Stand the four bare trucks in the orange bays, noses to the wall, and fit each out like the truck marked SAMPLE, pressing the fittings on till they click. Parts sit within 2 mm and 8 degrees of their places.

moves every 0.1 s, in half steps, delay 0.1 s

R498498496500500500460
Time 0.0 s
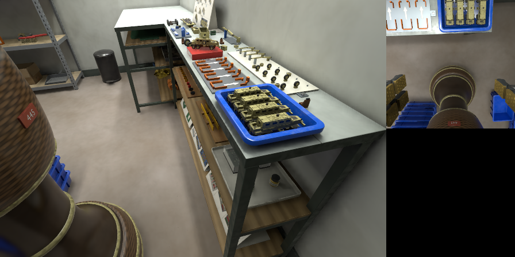C539 R489487347501600500524500403132e403361325

R499506494500500500460
R499520489500500500460
R498542481
R498564472
R498578468500500500460
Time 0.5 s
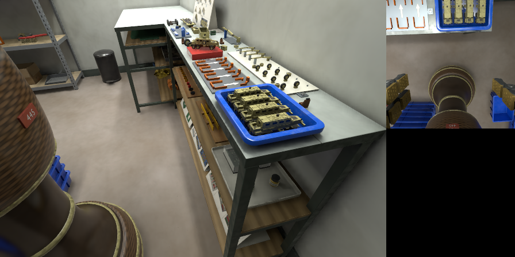C539 R489494344500600500524500403123e405362325

R497582466500500500460
R495582467502500499460
R495578467502498499460
R497564470499498498460
R497544479499500498460
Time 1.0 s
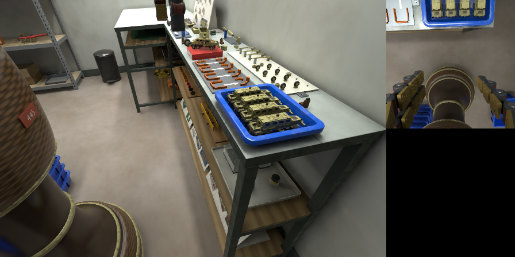C539 R489517336499600501525501403082e418369325

R497524488499500498460
R497508495500500500460
hold
hold
R497496499
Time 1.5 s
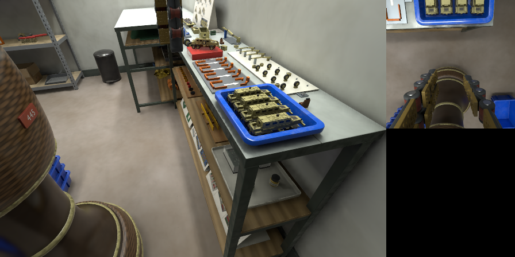C539 R489522334500600500524500403033e422372324

hold
hold
R496494497
hold
hold
R497496499
